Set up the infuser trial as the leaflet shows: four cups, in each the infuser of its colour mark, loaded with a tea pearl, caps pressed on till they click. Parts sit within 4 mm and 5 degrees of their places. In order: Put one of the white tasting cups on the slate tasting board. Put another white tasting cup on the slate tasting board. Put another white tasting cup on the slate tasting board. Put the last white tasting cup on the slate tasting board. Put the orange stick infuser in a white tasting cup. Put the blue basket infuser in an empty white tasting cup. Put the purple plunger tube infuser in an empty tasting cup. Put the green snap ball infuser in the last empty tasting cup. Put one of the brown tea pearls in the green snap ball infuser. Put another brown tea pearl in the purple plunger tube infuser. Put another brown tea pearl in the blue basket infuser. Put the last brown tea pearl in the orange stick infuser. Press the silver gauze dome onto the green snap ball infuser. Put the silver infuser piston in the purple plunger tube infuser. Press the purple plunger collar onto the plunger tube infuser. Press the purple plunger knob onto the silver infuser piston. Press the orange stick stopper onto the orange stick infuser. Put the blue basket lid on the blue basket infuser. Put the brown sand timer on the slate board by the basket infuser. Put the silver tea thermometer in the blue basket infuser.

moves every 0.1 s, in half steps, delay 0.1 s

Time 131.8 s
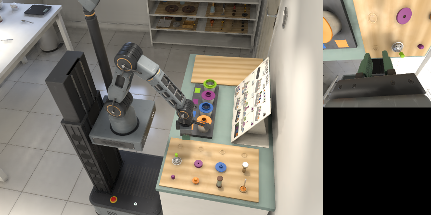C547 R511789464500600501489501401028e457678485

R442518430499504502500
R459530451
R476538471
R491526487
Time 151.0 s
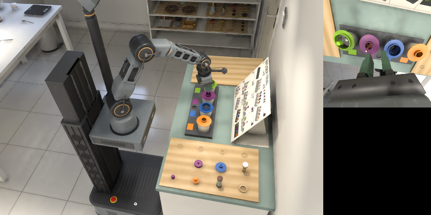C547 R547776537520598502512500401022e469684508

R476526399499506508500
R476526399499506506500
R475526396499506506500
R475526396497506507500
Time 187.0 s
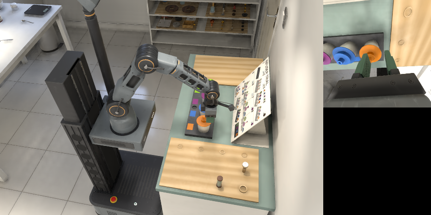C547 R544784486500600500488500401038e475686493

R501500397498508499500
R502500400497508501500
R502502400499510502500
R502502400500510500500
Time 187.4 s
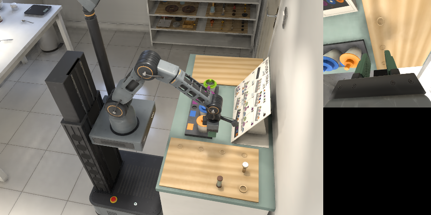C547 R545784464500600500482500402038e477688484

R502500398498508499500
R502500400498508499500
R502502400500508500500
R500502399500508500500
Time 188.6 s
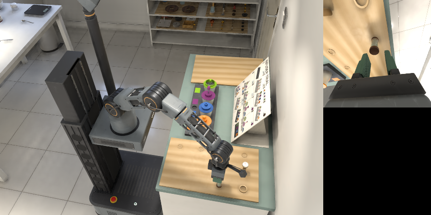C547 R546795412500600501469500405038e485707457

R500500500
hold
hold
hold
R511508505
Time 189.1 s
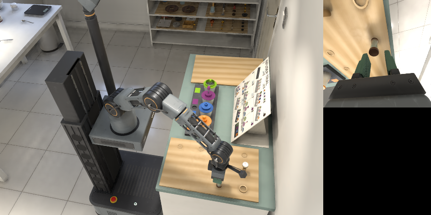C547 R546795411500600500469500405038e485708456

R521516507
R517520506
R506520501
R500522500
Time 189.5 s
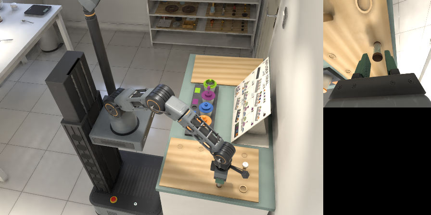C547 R549799412500600500469500405038e487710456

R500522500
R500514500
hold
hold
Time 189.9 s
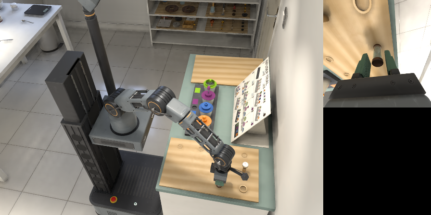C547 R549802412500600500469500405038e488712456

R500500500500500500483
hold
hold
hold
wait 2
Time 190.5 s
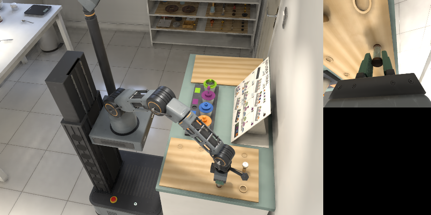C547 R549802412500600500469500405025e488713456

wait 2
R499472502
R497444507
R492424523
R487420538
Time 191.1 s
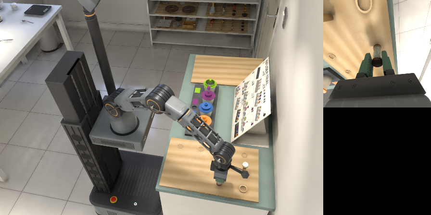C547 R549798413500600500469500405025e487709457

R481430562500498500500
R473448580500496500500
R469466592500496500500
R470482596502496501500
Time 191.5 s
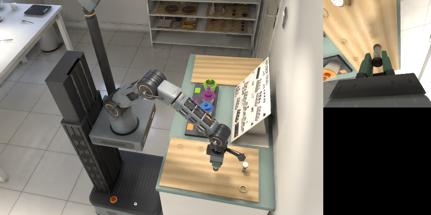C547 R544782426501600499471500404025e479695466

R471490599502496501500
R470492600502496501500
R472492601500496500500
R474492600500496500500
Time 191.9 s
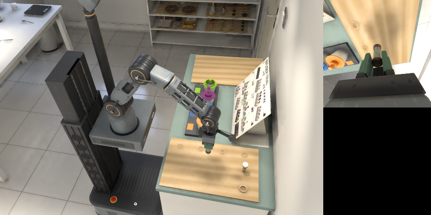C547 R537778447501600500474500404025e471686477

R478492602502496501500
R480490603502496501500
R481490604502496501500
R484492603502494501500
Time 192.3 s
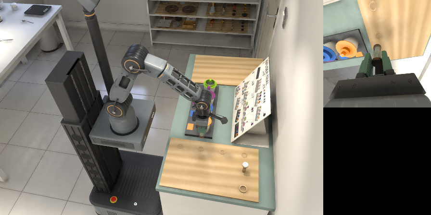C547 R532777469501600499476500403025e463680487

R488492604
R490492605500496500500
R494492605500496500500
R497490604502496501500
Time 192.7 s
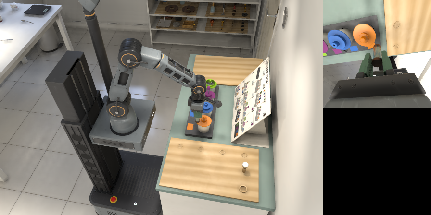C547 R529775492500600499480499402025e458678494

R500490606502496501500
R502492606502496501500
R505504605502496501500
R505518601500496500500
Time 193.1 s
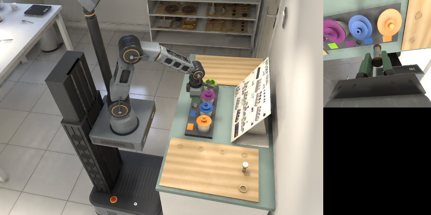C547 R528773515500600499483499402025e458678500

R504544588501496498500
R505568571503496499500
R503578546
R502576525
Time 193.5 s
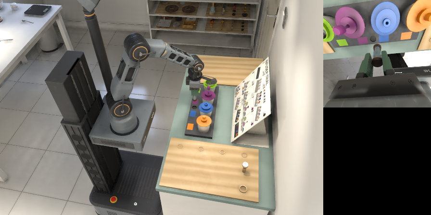C547 R529779532500600499485499401025e466682508

R502566510
R503550503
R500528500
hold
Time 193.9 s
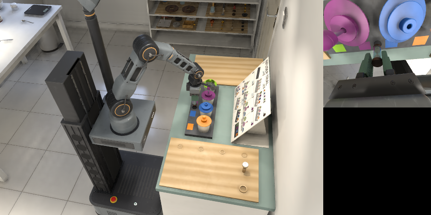C547 R529796537500600500486500401025e473687513

R500500500
hold
hold
hold
R499510497
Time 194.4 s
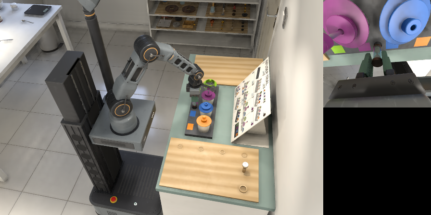C547 R529797537500600500486500401025e474688513

R499520497
R499526497
R500524500
R500514500
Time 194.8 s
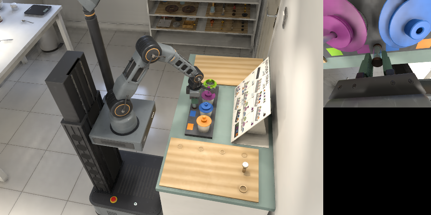C547 R529801537500600500486500401025e476689514

R500504500
hold
hold
R500500500500500500514
R500500500500500500509
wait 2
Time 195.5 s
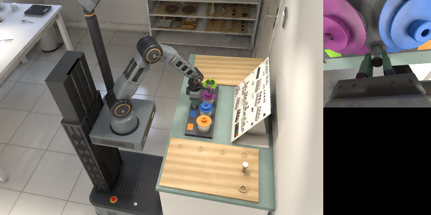C547 R529802537500600500486500401025e477690514

hold
hold
R500494500
R501470498
R503442493
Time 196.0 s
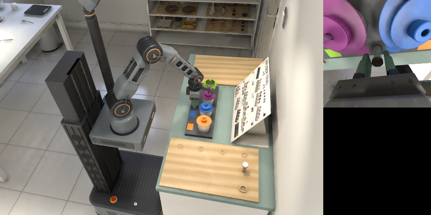C547 R529802537500600500486500401034e477690514

R511428472
R521430448500500500508
R533448427
R540470413498500499500
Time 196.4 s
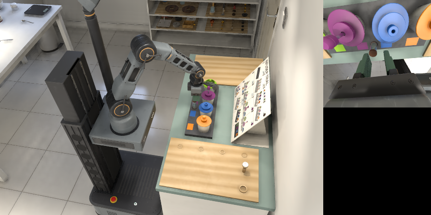C547 R532788531500600500486500401034e470684508

R542488407
R541496405
R542500403499500497500
R542504403
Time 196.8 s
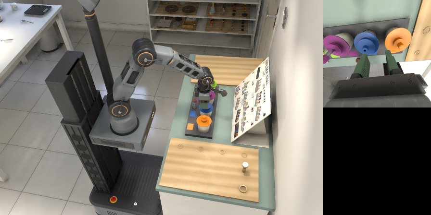C547 R540784511501600500486500401042e472684501

R541504405
R541502405
R541502405499500497500
R541504405
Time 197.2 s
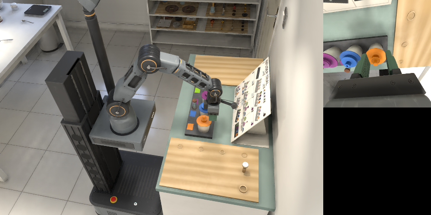C547 R548784493502600500486500401042e478688493

R543504405
R543504405498500499500
R540502406499500497500
R540502406499500497500
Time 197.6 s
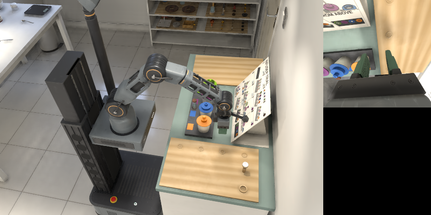C547 R559785469503600500486500401042e485694484

R541502405
R541504405499500497500
R541504405
R541508409
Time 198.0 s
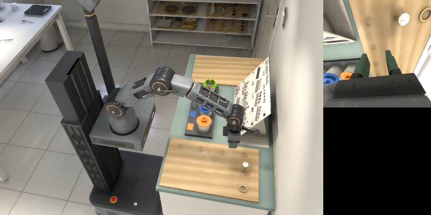C547 R568785448504600500486501401042e492705474

R537522418498500499500
R530536430
R520544456
R511546481
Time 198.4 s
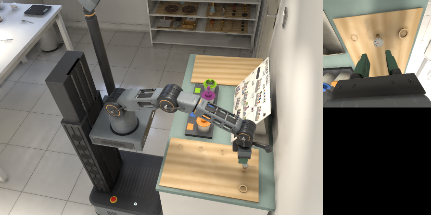C547 R576789430505600500486500401042e499722465

R502530495
hold
R500500500
hold
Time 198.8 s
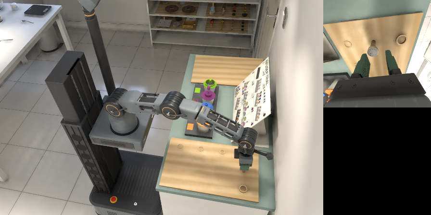C547 R577796427505600499486500401042e500728463

hold
R506488505500500496500
R512480508499500493500
R514492508499500493500
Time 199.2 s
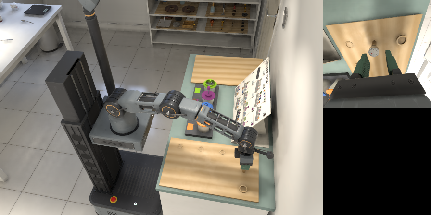C547 R578794428507600499486500401042e500727463

R515510507498500495500
R509512504499500497500
hold
hold
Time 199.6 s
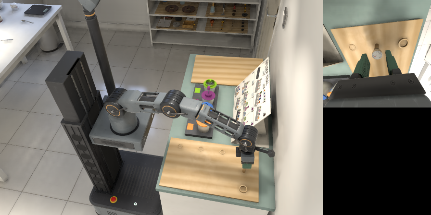C547 R581795429510599498486500401042e501727464

hold
hold
R499512502
R499526502
R501532503
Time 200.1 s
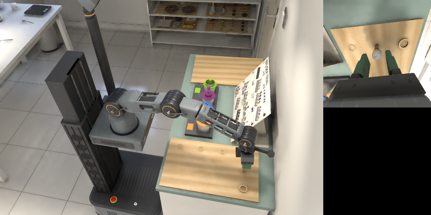C547 R580796429510599498486500401042e501727464

R502530501
R500518500
hold
hold
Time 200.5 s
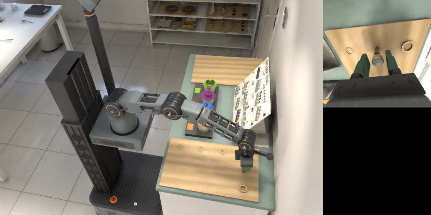C547 R581802429510599498486500401042e501730464

R500500500500500500480
hold
hold
hold
hold
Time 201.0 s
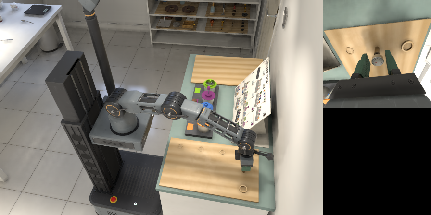C547 R581802429510599498486500401036e501730464

hold
hold
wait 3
R500474500
R500444500
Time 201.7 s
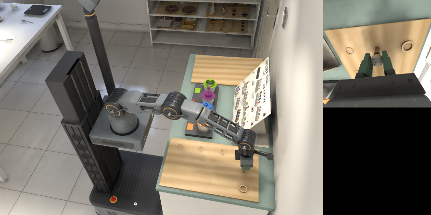C547 R581802429510599498486500401027e501730464

R499418502
R497410507
R489414530
R477428555
